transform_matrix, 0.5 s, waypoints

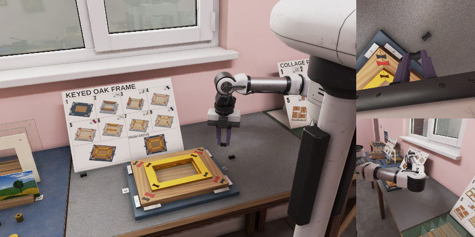R 635 82 80, 0 -1 -100, -51 -86 0, 21. Base. Camera -177 466 613, 87 -23 -44, -28 -96 -5
matrix: 0.862 -0.508 0.002 0.635 -0.508 -0.862 -0.005 0.082 0.005 0.003 -1.000 0.080; gripper: 0.021
base: 0.000 0.000 0.000

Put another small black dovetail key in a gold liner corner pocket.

matrix: 0.728 -0.685 0.001 0.637 -0.685 -0.728 -0.006 0.185 0.005 0.003 -1.000 0.078; gripper: 0.000
